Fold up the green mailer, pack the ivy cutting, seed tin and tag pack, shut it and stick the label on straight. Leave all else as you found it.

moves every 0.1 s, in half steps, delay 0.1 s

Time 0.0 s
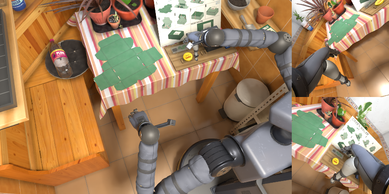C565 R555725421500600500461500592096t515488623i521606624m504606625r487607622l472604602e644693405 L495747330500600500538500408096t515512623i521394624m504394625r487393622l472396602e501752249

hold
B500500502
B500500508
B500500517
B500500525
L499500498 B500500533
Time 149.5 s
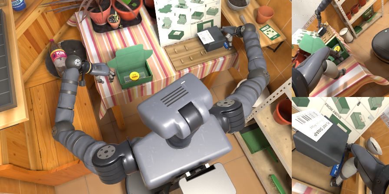C565 R621776477500600499466501594096t515481619i521613619m504614621r487615617l472612597e627721377 L446758396507600502403507476028t515474624i523432626m506432625r490459566l478461559e410733318

hold
Rt500502502i500497502m500496503r500496502l500491506
Rt500510505i500490505m500488504r500489505l500486509
Rt500511505i500490505m500488504r500489504
R501500497500500500500t500510504i500490504m500488503r500490502l500497502
Rt500507502i500492502m500491501r500493501l500499501
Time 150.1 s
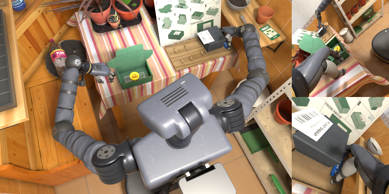C565 R621776477500600500466500594096t515488623i521605624m504607624r487605621l472600605e627721377 L446758396507600502403507476028t515474624i523432626m506432625r490459566l478461559e410733318

R502504499t500496499i500497501
Rt501500500i499497501m500499500r500496500l500498501
Rt500507502i499496501
Rt500509502m500500501
Rt500511503i500494501m500496501r500498500l500498501
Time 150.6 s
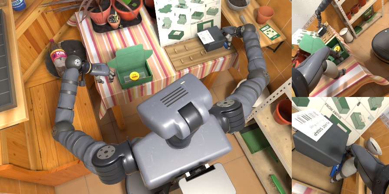C565 R621776477500600500466500594096t515489623i521601625m504602625r488597622l472598606e627721376 L446758396507600502403507476028t515474624i523432626m506432625r490459566l478461559e410733318

R500504500t500511503i500492501m500495501r500496500l500496502
hold
Rt500510502
hold
hold
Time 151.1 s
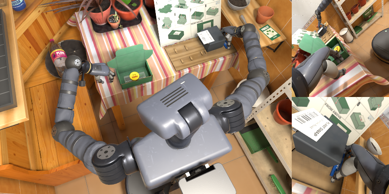C565 R621776477500600500466500594096t515490624i521600625m504601625r488593621l472594608e627721377 L446758396507600502403507476028t515474624i523432626m506432625r490459566l478461559e410733318

R499484498
R501460497
R500428500
R498406501
R497398497
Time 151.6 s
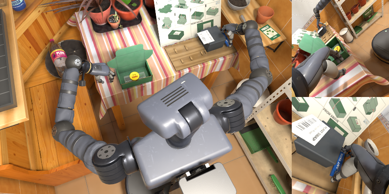C565 R621767477500600500466500594095t515490623i521600625m504601625r488593621l472593608e629718376 L446758396507600502403507476028t515474624i523432626m506432625r490459566l478461559e410733318

R490408491500498500500
R469438473500482500500
R445468455500464500500
R429488441500456500500
R422498435499454503500e526490473
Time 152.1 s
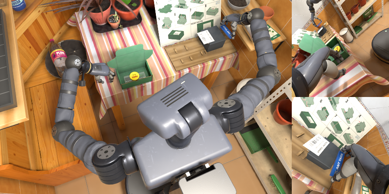C565 R614747471501600500454500589095t515490623i521600625m504601625r488592621l472593608e634712373 L446758396507600502403507476028t515474624i523432626m506432625r490459566l478461559e410733318

R417502437499454503500
R414504441500456500500
R411506444502458499500
R410506448503460501500
R409508451503462501500
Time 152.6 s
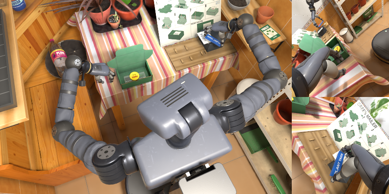C565 R591747455501600501422500562095t515490623i521600625m504601625r488593621l472593608e638711368 L446758396507600502403507476028t515474624i523432626m506432625r490459566l478461559e410733318

R408510453503464501500
R408510453504464500500
R408508453504464500500
R408508453504464499500
R408508455504464499500
